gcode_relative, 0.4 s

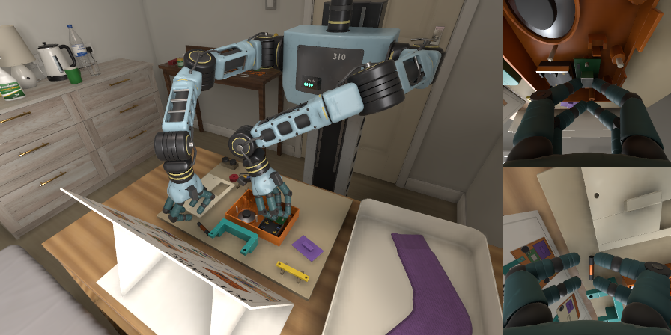R 598 -175 52, 0 0 -100, -96 28 0, 15, tips 19 -15 109, 19 16 109, -19 16 109, -19 -16 109. L 470 32 51, 0 47 -88, -100 2 1, 11, tips 19 13 131, 19 -14 131, -19 -6 128, -19 6 128. Base. Camera 914 242 563, -67 -45 -59, -53 85 -4

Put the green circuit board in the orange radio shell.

T1 G91 G1 X-0.2 Y26.7 Z-13.4 A0.1 B-0.6 C0.0 S14.4
T2 G91 G1 X-0.2 Y0.6 Z5.4 A0.0 B0.0 C0.0 S19.6
T2 M100 (thumb) 0.0 12.3 3.0
T2 M100 (index) 0.0 -17.1 5.6
T2 M100 (middle) 0.0 -10.7 3.2
T2 M100 (ring) 0.0 9.8 2.7
